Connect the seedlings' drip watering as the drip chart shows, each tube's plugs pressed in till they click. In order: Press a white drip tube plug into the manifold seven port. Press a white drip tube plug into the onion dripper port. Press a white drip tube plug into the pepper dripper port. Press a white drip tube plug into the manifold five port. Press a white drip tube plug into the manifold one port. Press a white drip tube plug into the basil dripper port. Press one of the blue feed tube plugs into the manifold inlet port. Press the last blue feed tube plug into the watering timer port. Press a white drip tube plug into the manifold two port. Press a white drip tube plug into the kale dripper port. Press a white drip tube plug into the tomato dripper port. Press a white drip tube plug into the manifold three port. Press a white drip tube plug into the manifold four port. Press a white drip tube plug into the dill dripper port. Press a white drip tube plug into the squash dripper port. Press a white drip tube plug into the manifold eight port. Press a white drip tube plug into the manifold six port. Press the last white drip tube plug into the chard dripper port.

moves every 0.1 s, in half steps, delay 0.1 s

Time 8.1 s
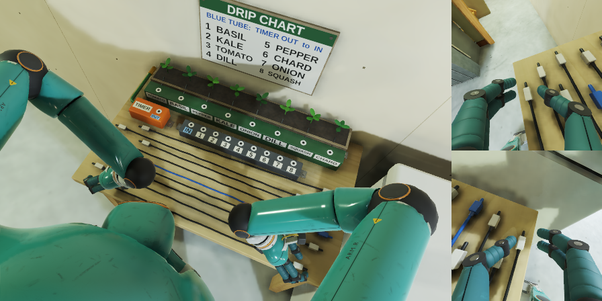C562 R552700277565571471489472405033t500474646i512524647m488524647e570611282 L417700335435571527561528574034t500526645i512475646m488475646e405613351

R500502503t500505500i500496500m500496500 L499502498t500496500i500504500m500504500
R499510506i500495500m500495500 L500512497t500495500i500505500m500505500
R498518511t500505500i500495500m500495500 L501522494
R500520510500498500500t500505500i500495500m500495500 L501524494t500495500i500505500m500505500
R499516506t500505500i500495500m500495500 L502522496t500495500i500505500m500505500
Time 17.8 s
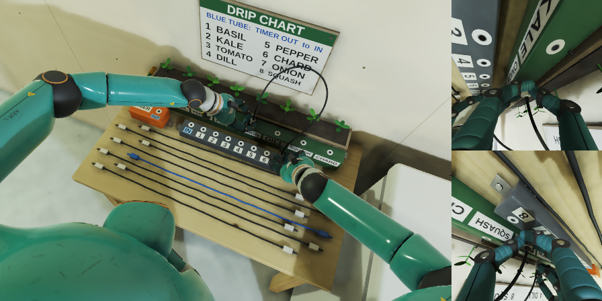C562 R550696352491571570413528460002t500489644i512499641m488519647e588620252 L525690379570570514503477597002t500512644i512502641m488483647e418623347

R500488487t500486501m500511499 L489486496i500478505m500488500e488482507
R501484482497500500500t500489501i500520504m500506500 L486476495500500503500i500479504m500494500
R504480475495498496500t500494501m500499500 L484464495499502506500i500486502
R503472460490494493500i500506501 L473444490500504510500t500502500i500492501
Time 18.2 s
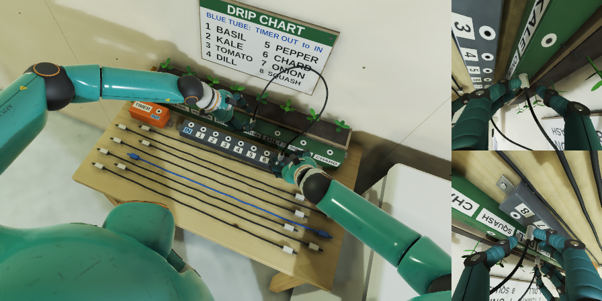C562 R550692349492572569413528460031t500476645i512520646m488528647e589618251 L523686378569571514503477597030t500524645i512481645m488473646e415619349

R503464448486492491500i500503500 L457430480500506517500i500496501
R497464440480488487500t500499500i500502500 L441434465501508524500
R490472437477486482500 L427450450502510529500
R483480438472484479500 L416468438501512534500e456432505
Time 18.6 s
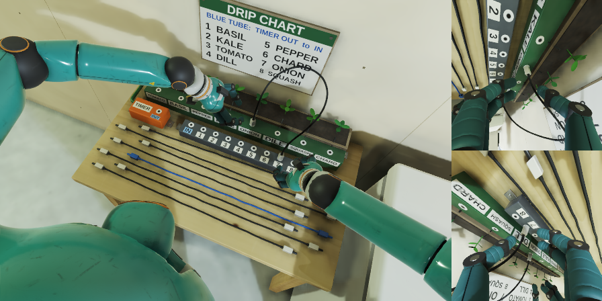C562 R550685337493580560419531450034t500474646i512524646m488525647e592607247 L512672373559579513511477597034t500526645i512476646m488475646e408607352

R481486439469482479500 L408476432501514537500e461434502
R480486440469482479500 L407478427502514539500e466440498
R480488440469482479500 L407482427500514540500e473448498
R480486440469482479500e488466534 L409480429500514540500e479450496
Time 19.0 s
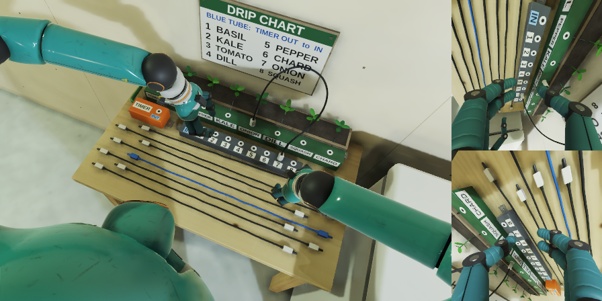C562 R546681322502592539433530432034t500474646i512525646m488525647e592595251 L490665357535593510527479594034t500526645i512475647m488475646e397590353

R480488440468482477500 L406482428500514540500e484454495
R481486442468480477500 L407482430502514539500e487456492
R482492443468480477500 L407492437502514539500e494466495
R488500451468482477500 L406508456501514542500e498478497
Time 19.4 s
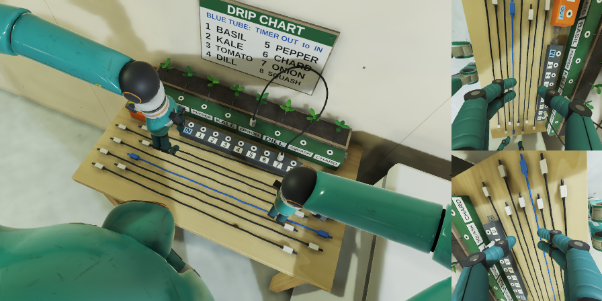C562 R542678310512597520446524419034t500474646i512525646m488525647e590590257 L471662344513599511540485590034t500526645i512475647m488475646e394583352

R495514456466482478500 L405530474500514543500e502496499
R503520468468480477500 L405548494501514542500e503510500
R508528471466480475500 L403564508503514543500e506522505
R510532470466480475500 L402570514503514543500
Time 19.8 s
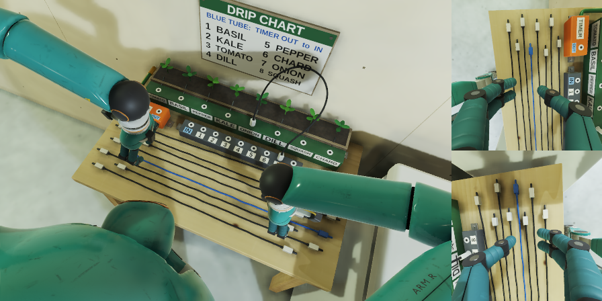C562 R542681301528596499461511408034t500474646i512525646m488525647e584590267 L450669341484598513552497585034t500526645i512475647m488475646e393581351

R511532472466480475500 L404568515503516543500
R510532473466480475500 L404566515504516542500
R510534473466480475500 L405568514503514540500
R511536474469482476500 L412568513503514540500e521546504
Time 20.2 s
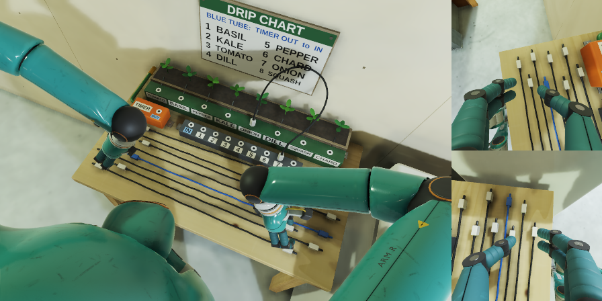C562 R545688295546587481476492403034t500474646i512525646m488525647e577595279 L429683344457588519560512579034t500526645i512475647m488475646e394588352

R509538476472482479500 L423566511503514538500e528550504
R505540484477484482500 L448560507504512529500e533552500
R503542490482488486500 L470554503502508523500e534552499
R500534497488494491500 L488540501501504514500
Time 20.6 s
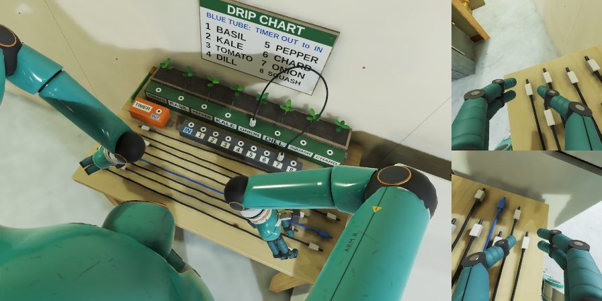C562 R547696290561574472485476404034t500474646i512525646m488525647e567605287 L414697347439575526562525574034t500526645i512475647m488475646e400599353

R499528498492496496500 L497528500500502507500
R500512500 L500512500502502503500
hold
hold
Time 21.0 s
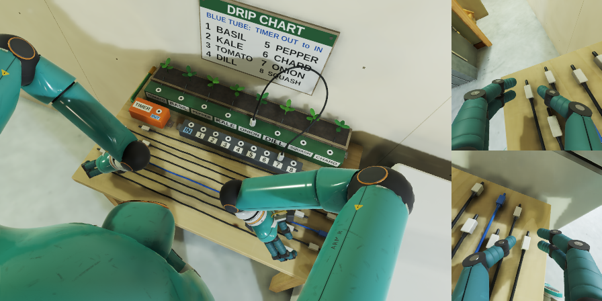C562 R547700290564571470487471405034t500474646i512525646m488525647e563610289 L413701347435571528562528573034t500526645i512475647m488475646e404605352

hold
R497512500t500506500i500496500m500495500 L500510500t500496500i500505500m500505500
R496522498500498500500 L500520500
R498522497i500496500m500495500 L500522500498502501500i500505500
